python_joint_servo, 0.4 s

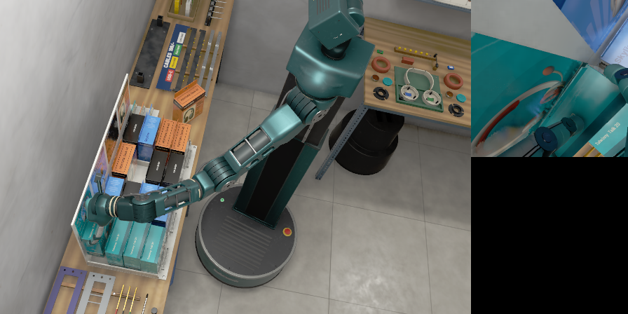R joints 31 50 55 -54 -55 -126, 595 -460 251, 14 -51 -85, -22 82 -53, 112, tips 0 35 135, 67 39 152, -69 40 153. Torso joints 796. Base. Camera 990 2 1594, -52 -9 -85, -41 90 15
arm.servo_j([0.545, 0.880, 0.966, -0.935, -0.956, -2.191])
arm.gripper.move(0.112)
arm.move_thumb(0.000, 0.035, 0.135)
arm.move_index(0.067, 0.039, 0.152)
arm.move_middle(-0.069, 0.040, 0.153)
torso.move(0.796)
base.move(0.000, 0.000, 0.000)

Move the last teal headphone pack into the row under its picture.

arm.servo_j([0.545, 0.875, 0.690, -1.135, -0.809, -1.877])
arm.gripper.move(0.097)
arm.move_index(0.059, 0.034, 0.154)
arm.move_middle(-0.061, 0.035, 0.155)
